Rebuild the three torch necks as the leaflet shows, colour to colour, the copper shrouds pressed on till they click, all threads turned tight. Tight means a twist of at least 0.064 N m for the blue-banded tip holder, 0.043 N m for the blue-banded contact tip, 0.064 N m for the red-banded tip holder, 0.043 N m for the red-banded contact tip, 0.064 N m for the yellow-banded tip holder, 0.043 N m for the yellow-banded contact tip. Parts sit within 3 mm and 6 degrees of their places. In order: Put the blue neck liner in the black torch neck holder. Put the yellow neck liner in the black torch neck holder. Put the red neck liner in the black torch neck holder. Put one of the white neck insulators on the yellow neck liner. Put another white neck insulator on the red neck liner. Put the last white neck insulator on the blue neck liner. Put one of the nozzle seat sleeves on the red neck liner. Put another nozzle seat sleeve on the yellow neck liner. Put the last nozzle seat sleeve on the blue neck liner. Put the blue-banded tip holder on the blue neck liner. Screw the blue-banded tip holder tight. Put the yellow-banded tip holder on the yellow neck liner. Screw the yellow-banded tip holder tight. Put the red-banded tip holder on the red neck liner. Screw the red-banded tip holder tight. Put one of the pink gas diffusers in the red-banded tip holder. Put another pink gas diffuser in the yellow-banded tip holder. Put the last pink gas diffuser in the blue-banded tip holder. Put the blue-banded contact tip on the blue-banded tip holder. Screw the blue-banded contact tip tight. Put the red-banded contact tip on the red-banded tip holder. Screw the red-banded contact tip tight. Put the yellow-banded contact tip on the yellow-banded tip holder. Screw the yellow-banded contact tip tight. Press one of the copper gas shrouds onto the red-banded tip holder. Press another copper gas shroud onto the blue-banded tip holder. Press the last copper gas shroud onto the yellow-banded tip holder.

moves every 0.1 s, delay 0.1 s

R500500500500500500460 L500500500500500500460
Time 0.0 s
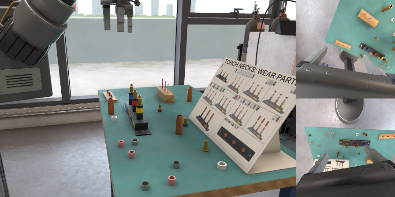C518 R471510466500600500451500587110e487445404 L470516579500600500549500413110e406447571

R501504500500504500460e500500499 L501503499500501500460
R504512501500510500460e500500498 L502508497500504500460
R508520502500514500500e500501497 L504513494500506500460
R511527503500516500460e501501498 L505517493500507500460
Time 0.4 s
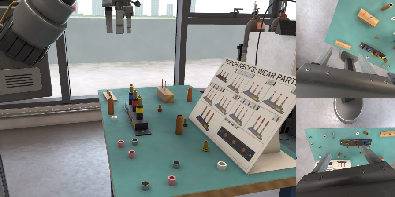C518 R473514466500600500461500592080e487445404 L471519578500600500545500411066e407448572

R514529504500517500460e500500500 L505516493500506500468
R517527506500517500468e499498503 L503511496500506500500
R522521509501516500500e500500506 L501506498500505500500
R526513511501516500500
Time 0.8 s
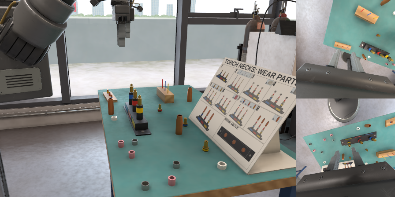C518 R479525468500600499483500599034e487445406 L472524576500600500538500407034e408450573

R530506512501516499500
R531501512500516499500e503502512
R530497512500516500500e496496512
R528494511500517500500e494494512
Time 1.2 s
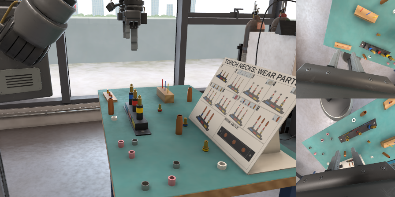C518 R491526473499600500505500600034e488446410 L472524576500600500537500407034e408450573

R523493509500517499500e496496510
R515495506500516499500
R508498503500512499500
R504499501
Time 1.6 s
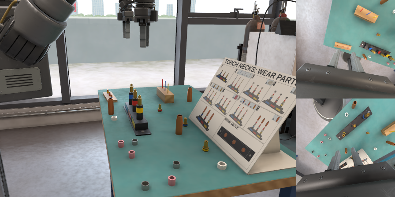C518 R498524476500600500527500596034e487445413 L472524576500600500537500407034e408450573

hold
hold
hold
hold
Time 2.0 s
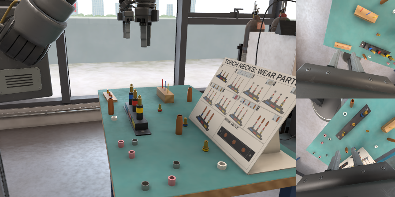C518 R498524476500600500527500596034e487445414 L472524576500600500537500407034e408450573

R500499500
R500496500e500496499 L500496499e499496501
R500490500e500490500 L500489499e499490501
R499482500e500482500 L500481500e499482501
R499476500e499477500 L500476500e500477499
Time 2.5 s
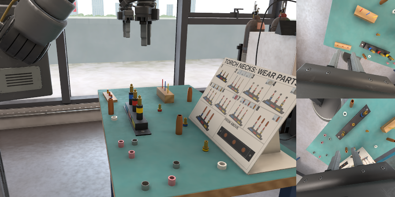C518 R498521476500600500527500596034e487442414 L472521576500600500537500407034e408447573

R499470500e497474499 L500471500e499474497
R500471500e497475499 L500471500e499474497
R500474500e499476500 L500474500e499476499
R500478500e500477500 L499478500e500477501
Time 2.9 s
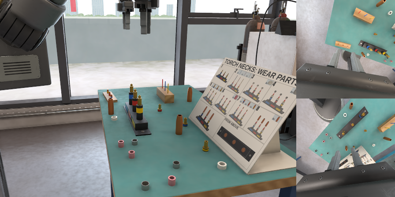C518 R498510476500600500527500596034e486431413 L472510576500600500537500407034e408436572

R500478500e501477500 L500479500e500477501
R500477500e500476500 L500477500e500476501
R500476500e500476500 L500475500e500476500
R500476500e500477500 L500476499e499476500
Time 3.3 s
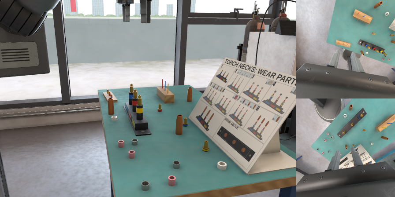C518 R498501476500600500527500596034e486422414 L472501576500600500537500407034e408427572

R500476500e500477500 L500477499e499477500
R500478500e500477499 L500478500e499477501
R500480500e502478499 L500479500e499478503
R500485500e504481500 L500484500e499481504
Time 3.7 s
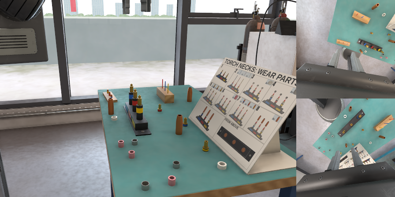C518 R498492476500600500527500596034e486413414 L472492576500600500537500407034e408418572

R500491500 L500491500
hold
hold
L500499500
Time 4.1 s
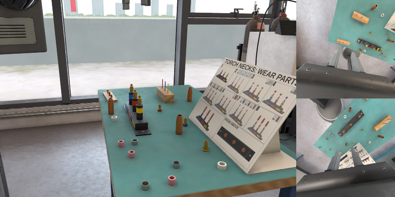C518 R498489476500600500527500596034e487410414 L472489576500600500537500407034e408415573

hold
hold
B502500501
B511500504
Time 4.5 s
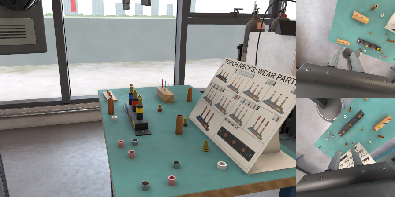C518 R498489476500600500527500596034e487410414 L472489576500600500537500407034e408415573

B526500509
B540500514
B549501518
B551501519
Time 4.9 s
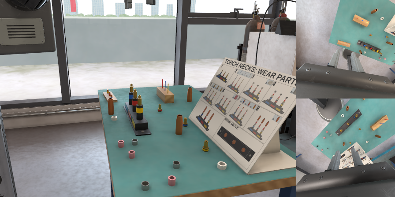C518 R508488485501600500524500597034e502410426 L479488584500600500540500408034e417415582

B548501517
B539500513
B525500508
hold
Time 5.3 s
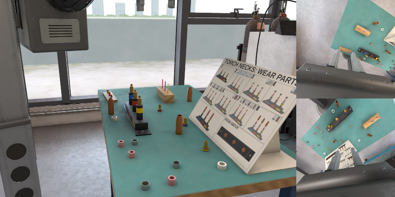C518 R524490503500600499520501598034e518410439 L491490601499600500544500410034e427415592

hold
hold
hold
hold
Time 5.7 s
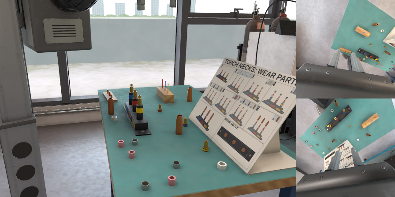C518 R523489502501600500519500598034e518410439 L489489600500600500544500410034e427415592

hold
hold
hold
hold
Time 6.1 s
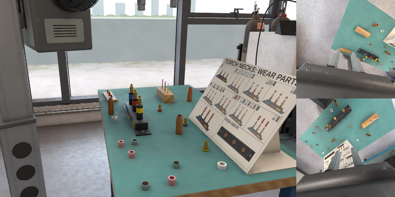C518 R524489503500600500519500598034e518410439 L491489601500600500544500410034e427415592

hold
hold
L504507498500504500500
L507515495500509500500
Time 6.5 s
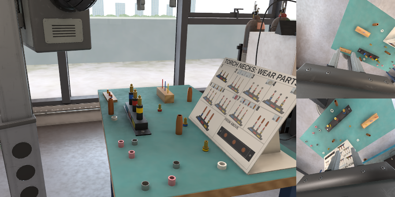C518 R524489503501600500519500598034e518410439 L490489600500600500544500410034e427416592

L510527489500511500500
L514537484500512500500
L518545482500511500500
L520548481500512500500
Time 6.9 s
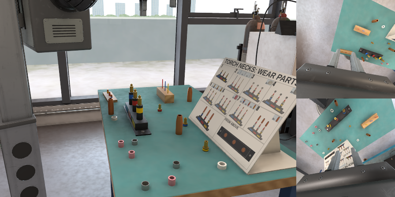C518 R524489503501600500519500598034e518410439 L495501596500600500530500405034e433422594

L521550481500511500500
L520550480500511499500
L520549479500511499500
L519549479500512500500
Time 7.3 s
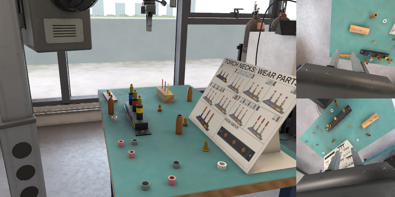C518 R524489503500600500519500598034e518410439 L503521588500600500515500401034e444434594

L520549480500512500500
L520550480500511500500
L521551480500511499500
L521550480500511499500
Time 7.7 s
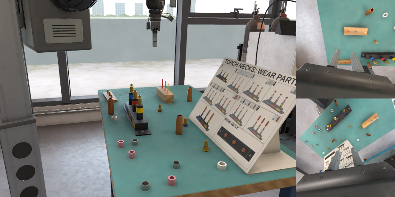C518 R524489503501600500519500598034e518410439 L511540580499600500499500400034e455448589

L520549480500512499500e524542484
L519549480500512499500
L518547482500511500500
L516544484500511500500e517543480
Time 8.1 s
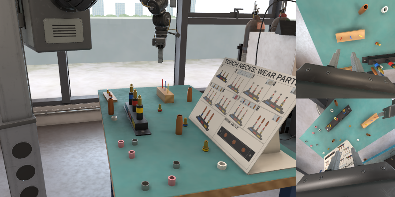C518 R524489503501600500519500598034e518410439 L519560572500600500483500401034e464464581

L512538488500511499500e511538485
L507531492500511499500e506531490
L504521497e504521494
L501513499500503500500
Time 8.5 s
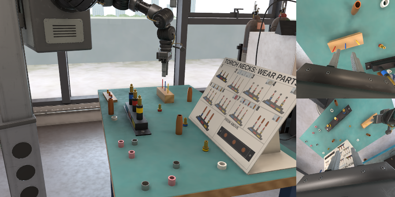C518 R524489503500600500519500598034e518410439 L523574568500600500469500405034e468477576

L500506500
hold
hold
hold
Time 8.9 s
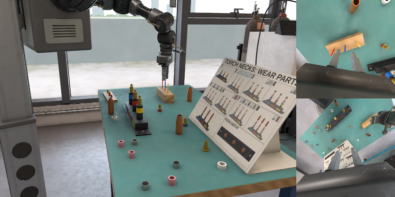C518 R524489503500600500519500598034e518410439 L523577568500600500468500405034e468479576

hold
L501504502
L502509503
L502512502
L501512501e500515498
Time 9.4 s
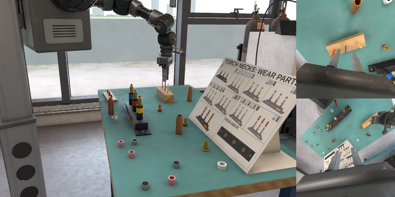C518 R524489503500600500519500598034e518410439 L524579568500600500468500405034e469481575

L500509500
L499506500
L499502500
hold
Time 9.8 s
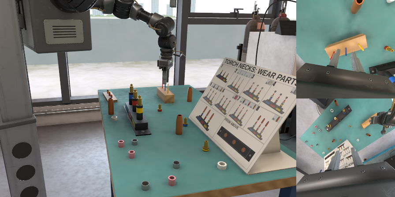C518 R524489503500600500519500598034e517411439 L524582568500600500468500405034e469485574

hold
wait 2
L500500500500500500466
hold
hold
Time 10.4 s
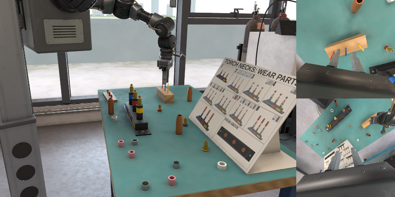C518 R524489503500600500519500598034e517411439 L524582568500600500468500405024e469485574

hold
hold
hold
L500497500
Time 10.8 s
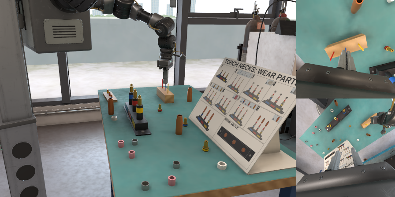C518 R524489503500600500519500598034e517411439 L524582568500600500468500405003e469485574

L500492500
L500483500
L499473500
L498467499500502500500
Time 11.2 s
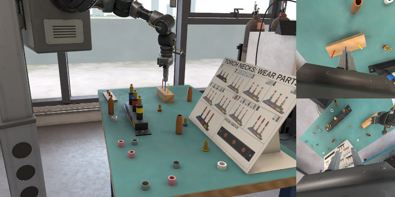C518 R524489503500600500519500598034e517411439 L524576568500600500468500405003e468480576

L494466498500506500500
L486467493500510500500
L474467488500513500500
L464467483500515500500e482464525
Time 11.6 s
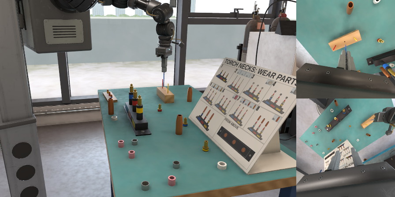C518 R524489503500600500519500598034e517411439 L519563566500600501457501410003e464469582

L457470480499516501500e481466523
L454475477499516501500e482472520
L452480474500516501500e484478516
L452483472500516501500e487481511
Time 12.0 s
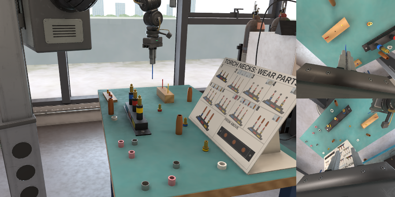C518 R524489503500600500519500598034e518410439 L502553557501600500438501421003e457457591

L452487470500516501500e491484506
L457488465499516501500e497486497
L464488458499516501500
L474488452500516501500
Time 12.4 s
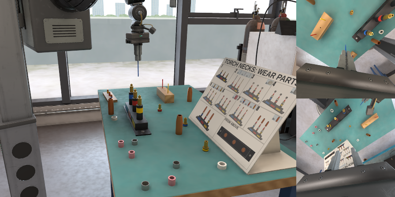C518 R524489503500600500519500598034e518410439 L485547544501600500423501436003e455451590

L486489447500516501500
L495491449500516501500
L499495454500516501500
L500501466500515500500
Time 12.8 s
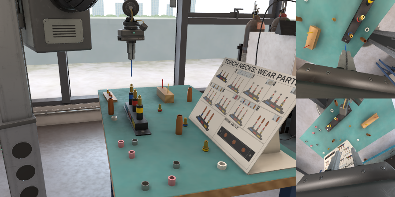C518 R524489502500600500519500598034e518410439 L481544525500600501411500455003e462448576

L501508477499514500500
L500512488499510500500
L500512495
L500509499
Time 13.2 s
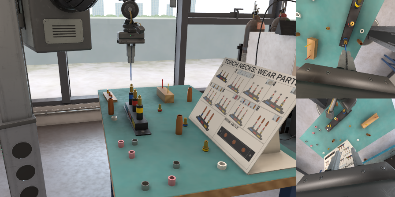C518 R524489503500600500519500598034e518410439 L482547518500600500405500468003e466451570

hold
hold
hold
hold
hold
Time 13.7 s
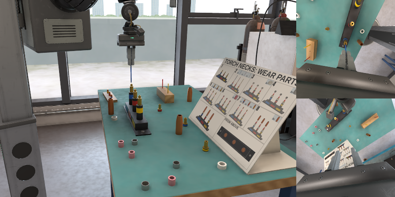C518 R524489503500600500519500598034e518410439 L482549518500600500405500467003e466452570

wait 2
L500506500e501500499
L501513501
L501520500
L500523500
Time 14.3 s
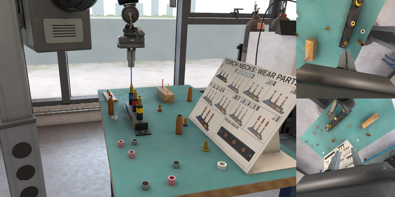C518 R524489503501600500519500598034e518410439 L482553518500600500405500467003e467454570

L500525500
L500525500
L500524500
L500521500
